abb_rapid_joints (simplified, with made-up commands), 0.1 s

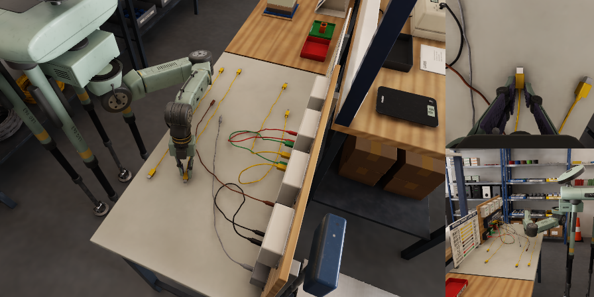R joints -59 86 77 139 -95 -90 -12, 551 -99 827, 7 -19 -98, -93 -37 0, 16. Torso joints 590. Base. Camera 882 -548 1664, -23 56 -79, 92 38 0
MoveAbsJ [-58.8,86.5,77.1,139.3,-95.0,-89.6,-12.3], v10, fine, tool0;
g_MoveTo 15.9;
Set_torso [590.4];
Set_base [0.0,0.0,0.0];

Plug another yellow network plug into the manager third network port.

MoveAbsJ [-57.7,90.1,71.3,137.9,-100.2,-91.3,-19.5], v300, fine, tool0;
g_MoveTo 0.0;
Set_base [0.1,0.0,0.0];
